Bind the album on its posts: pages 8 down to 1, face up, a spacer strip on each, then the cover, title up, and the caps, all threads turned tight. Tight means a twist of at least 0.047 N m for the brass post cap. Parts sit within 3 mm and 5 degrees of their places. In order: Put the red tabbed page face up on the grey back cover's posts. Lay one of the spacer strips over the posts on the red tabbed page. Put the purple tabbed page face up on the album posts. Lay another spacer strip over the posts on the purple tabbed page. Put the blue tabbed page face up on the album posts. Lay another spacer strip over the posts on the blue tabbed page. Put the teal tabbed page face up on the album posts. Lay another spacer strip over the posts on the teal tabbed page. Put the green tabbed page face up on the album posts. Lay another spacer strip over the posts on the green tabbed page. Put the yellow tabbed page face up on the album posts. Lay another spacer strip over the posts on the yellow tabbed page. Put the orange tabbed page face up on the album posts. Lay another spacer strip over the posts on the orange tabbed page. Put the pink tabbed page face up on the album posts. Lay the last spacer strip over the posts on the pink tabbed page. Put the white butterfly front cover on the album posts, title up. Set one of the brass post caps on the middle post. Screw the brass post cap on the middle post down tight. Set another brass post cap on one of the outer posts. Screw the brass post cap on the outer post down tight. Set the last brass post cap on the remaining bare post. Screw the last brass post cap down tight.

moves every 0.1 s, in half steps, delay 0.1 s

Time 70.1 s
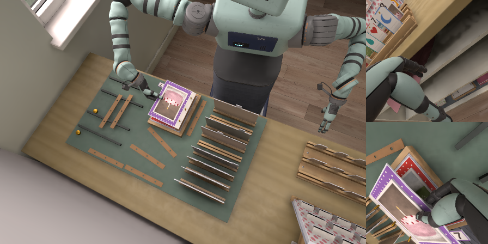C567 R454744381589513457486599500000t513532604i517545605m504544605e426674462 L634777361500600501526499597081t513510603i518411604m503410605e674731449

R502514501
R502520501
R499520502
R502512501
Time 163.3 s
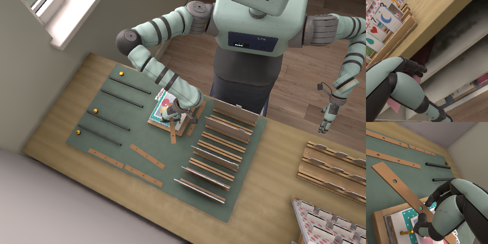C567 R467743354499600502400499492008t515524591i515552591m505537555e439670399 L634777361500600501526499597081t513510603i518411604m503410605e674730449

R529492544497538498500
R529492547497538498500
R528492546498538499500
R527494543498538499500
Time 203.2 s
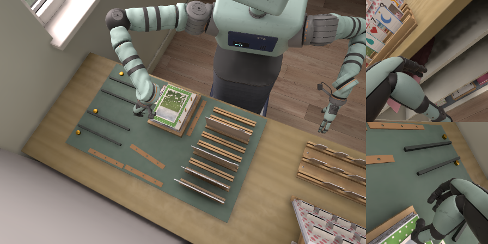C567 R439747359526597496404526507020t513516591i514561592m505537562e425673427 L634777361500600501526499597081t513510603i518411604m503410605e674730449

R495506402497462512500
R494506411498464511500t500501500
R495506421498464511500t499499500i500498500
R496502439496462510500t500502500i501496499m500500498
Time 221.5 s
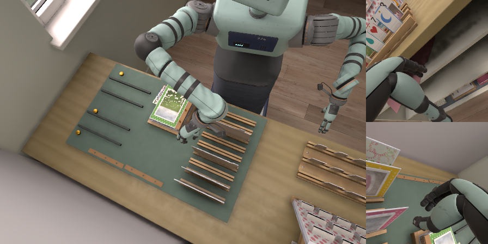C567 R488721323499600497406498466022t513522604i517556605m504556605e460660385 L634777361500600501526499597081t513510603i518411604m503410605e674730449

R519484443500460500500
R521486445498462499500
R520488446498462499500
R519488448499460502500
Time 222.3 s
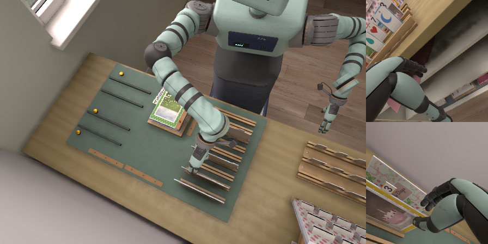C567 R497715298499600499440498420022t513522604i517556606m504557605e467665378 L634777361500600501526499597081t513510603i518411604m503410605e674730449

R509492470498476499500
R506494483498484499500
R504496490498492499500
R501496498
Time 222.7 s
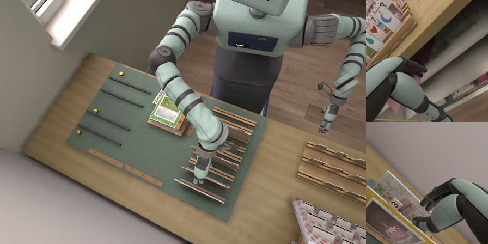C567 R500714290499600498456498410022t513522604i517556606m504557605e470668376 L634777361500600501526499597081t513510603i518411604m503410605e674730449

hold
R500496504500500500500
hold
hold
R498504503t500502500i500498500m500499500
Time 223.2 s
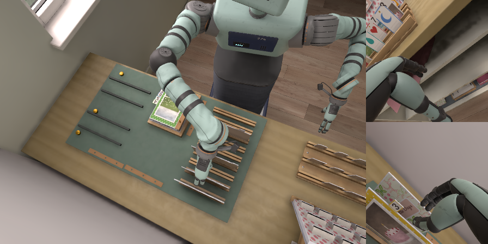C567 R500714290499600498457498410022t513522604i517556606m504557605e470668376 L634777361500600501526499597081t513510603i518411604m503410605e674730449

R500514504t500506499i500495499m500498499
R501526506t500501500i500498500m500499500
R502536508t500504499i500496499m500498499
R502542508t500499500i500501500m500499500
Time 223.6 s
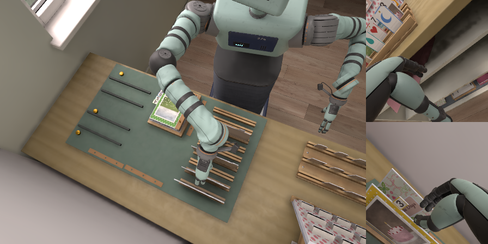C567 R500719290499600498457498410017t513525604i517553605m504555605e470670376 L634777361500600501526499597081t513510603i518411604m503410605e674730449

R502542508e494530494
R502540508e494530494
R500532507
R500522504
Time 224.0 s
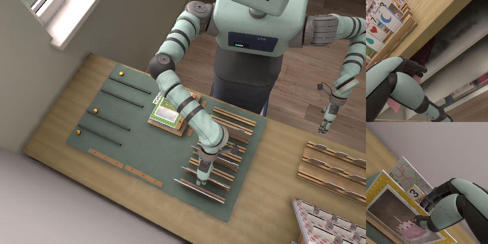C567 R501728292499600498457498410017t513525604i517554605m504554605e468675375 L634777361500600501526499597081t513510603i518411604m503410605e674730449

R500512504
hold
hold
hold
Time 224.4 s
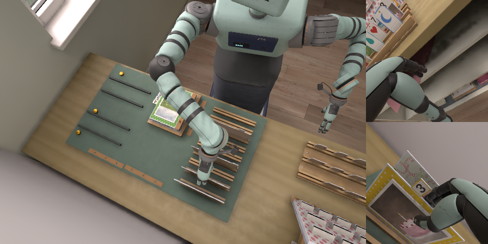C567 R501731292499600498457498410017t513525604i517554605m504554605e468677375 L634777361500600501526499597081t513510603i518411604m503410605e674730449

hold
Rt500501500i500498500m500498500
Rt500503500i500496500m500496500
Ri500496500m500496500
Rt500503500i500495500m500496500
Rt500503500i500495500m500496500
Rt500503500i500495500m500496500
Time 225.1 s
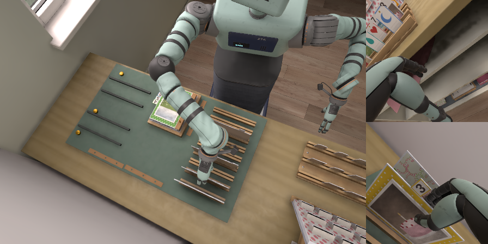C567 R501731292499600498457498410010t513527604i517550605m504550605e468677375 L634777361500600501526499597081t513510603i518411604m503410605e674730449

Rt500503500i500495500m500496500
Rt500503500i500495500m500496500
Ri500497500m500495500
Ri500497499m500500499
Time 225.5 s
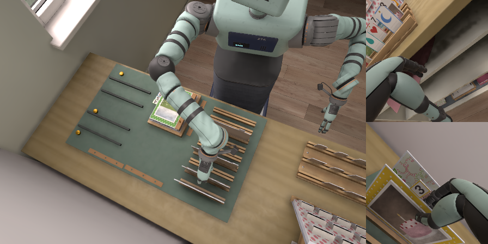C567 R501731292499600498457498410003t513530604i517545606m504546605e468677375 L634777361500600501526499597081t513510603i518411604m503410605e674730449

Rt500507498i500495498m500500499
Rt501512496i500494497m500499499
Rt501513495i500495497m500498499
Rt501515495i499493497m500496499
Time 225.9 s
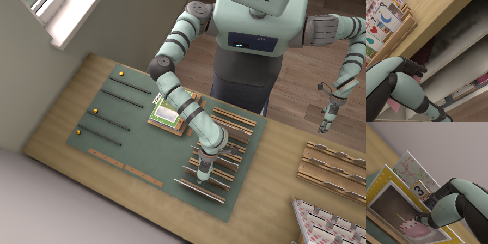C567 R501731292499600498457498410001t513529605i518542605m504545604e468677375 L634777361500600501526499597081t513510603i518411604m503410605e674730449

Rt501513496
hold
hold
R499492502
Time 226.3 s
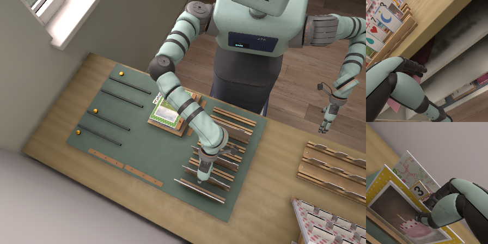C567 R501731292499600498457498410000t513529605i517541605m504543604e468677375 L634777361500600501526499597081t513510603i518411604m503410605e674730449

R496486502
R491474504
R484466507
R467460515
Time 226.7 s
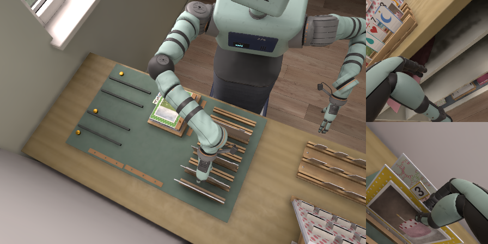C567 R500728292499600498457498410000t513529605i517541605m504543605e467675375 L634777361500600501526499597081t513510603i518411604m503410605e674730449

R448456522
R429458531t502514495i500495498m500498499
R413464540
R404468543
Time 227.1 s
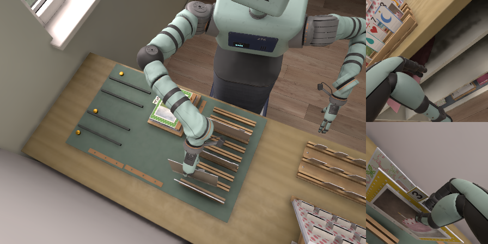C567 R487719297499600498457498410000t512529605i517541605m504543605e459670381 L634777361500600501526499597081t513510603i518411604m503410605e674730449

R403468545503500499500
R411472548504502498500
R419476550504506493500
R430482551506510487500
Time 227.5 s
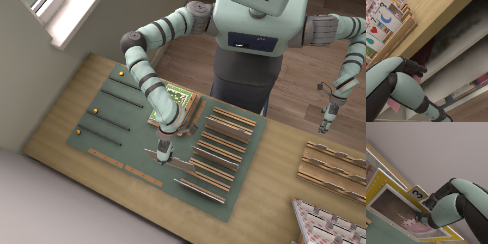C567 R467713307501600499456500410000t512529605i518541605m504544605e445667394 L634777361500600501526499597081t513510603i518411604m503410605e674730449

R441486553506516483500
R452492557508520477500
R463496559510522473500
R465498559511524471500
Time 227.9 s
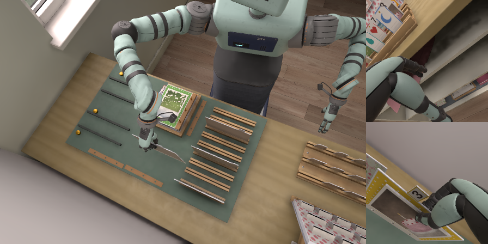C567 R455711318516599503446511417001t512529605i518541605m504544605e435667406 L634777361500600501526499597081t513510603i518411604m503410605e674730449

R467500560511524471500
R467500560511524471500
R466500561511524471500
R466500561511522471500
